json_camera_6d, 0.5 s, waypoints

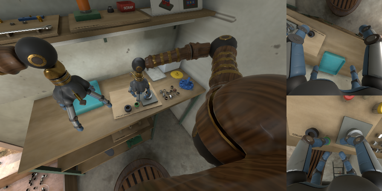R -25 5 803, 0 63 77, 99 12 -10, 56, tips 0 -38 179, 38 0 179, 0 37 179, -37 0 178. L -277 53 509, 4 60 80, 4 80 -60, 195, tips 0 110 179, 110 0 179, 0 -110 179, -110 0 179. Camera 755, 0 -63 -77
{"right": {"position": [-0.025, 0.005, 0.803], "rotation": [0.154, -0.765, 0.626, 0.988, 0.120, -0.097], "gripper": 0.056, "thumb": [0.000, -0.038, 0.179], "index": [0.038, 0.000, 0.179], "middle": [0.000, 0.037, 0.179], "ring": [-0.037, 0.000, 0.178]}, "left": {"position": [-0.277, 0.053, 0.509], "rotation": [0.998, -0.060, -0.007, 0.044, 0.798, -0.601], "gripper": 0.195, "thumb": [0.000, 0.110, 0.179], "index": [0.110, 0.000, 0.179], "middle": [0.000, -0.110, 0.179], "ring": [-0.110, 0.000, 0.179]}}

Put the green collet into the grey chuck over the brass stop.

{"right": {"position": [-0.053, 0.033, 0.793], "rotation": [0.330, -0.731, 0.597, 0.944, 0.254, -0.211], "gripper": 0.056, "thumb": [0.000, -0.038, 0.178], "index": [0.038, 0.000, 0.178], "middle": [0.000, 0.038, 0.178], "ring": [-0.038, 0.000, 0.178]}, "left": {"position": [-0.278, 0.053, 0.509], "rotation": [0.998, -0.060, -0.007, 0.044, 0.799, -0.600], "gripper": 0.195, "thumb": [0.000, 0.110, 0.179], "index": [0.110, 0.000, 0.179], "middle": [0.000, -0.110, 0.179], "ring": [-0.110, 0.000, 0.179]}}
